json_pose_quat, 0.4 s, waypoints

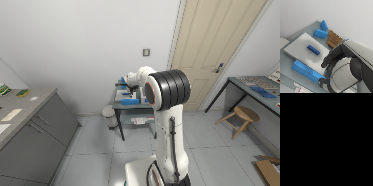R 699 43 151, -1 1 -100, 98 -21 -1, 31, tips 21 40 177, 34 93 178, 9 93 178, -14 57 94, -31 56 85. Base. Camera 24 135 757, 73 -20 -65, -26 -97 0
{"arm": {"position": [0.699, 0.043, 0.151], "rotation": [0.006, -0.776, -0.630, 0.003], "gripper": 0.031, "thumb": [0.021, 0.040, 0.177], "index": [0.034, 0.093, 0.178], "middle": [0.009, 0.093, 0.178], "ring": [-0.014, 0.057, 0.094], "little": [-0.031, 0.056, 0.085]}, "base": [0.000, 0.000, 0.000]}

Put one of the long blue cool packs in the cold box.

{"arm": {"position": [0.718, 0.059, 0.127], "rotation": [0.003, -0.778, -0.628, -0.003], "gripper": 0.032, "index": [0.033, 0.093, 0.179], "little": [-0.030, 0.056, 0.085]}}
